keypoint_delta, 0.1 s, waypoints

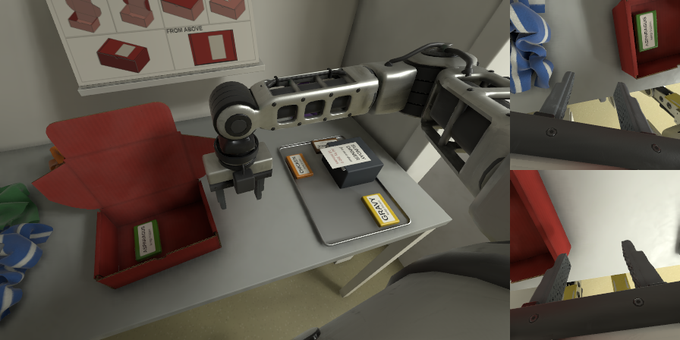R -30 386 263, 0 100 1, 95 0 32, 64. L -406 318 128, 14 97 21, 99 -13 -7, 50. Base. Head -24 49. Camera 1358, 0 75 66, 100 0 0

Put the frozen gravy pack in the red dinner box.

R559501508501501501502499499 L500499500500501499500501499 B500500500 E500500
